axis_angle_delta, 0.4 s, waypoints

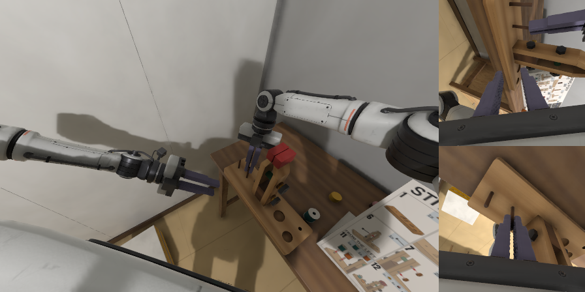R 490 -4 90, -26 6 -96, -23 -97 0, 6. L 371 103 102, 19 -88 -44, 35 -36 87, 33. Base. Head 15 47. Camera 147 21 562, 66 18 -73, 26 -97 0

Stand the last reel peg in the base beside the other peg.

right position: 0.1 -0.1 -1.1; rotation: -0.74 -0.58 -0.34 0.2; gripper: 0.0
left position: 0.0 0.0 0.0; rotation: -0.40 -0.74 0.54 0.7
base: 0.0 0.0 0.0
head: -0.1 0.0
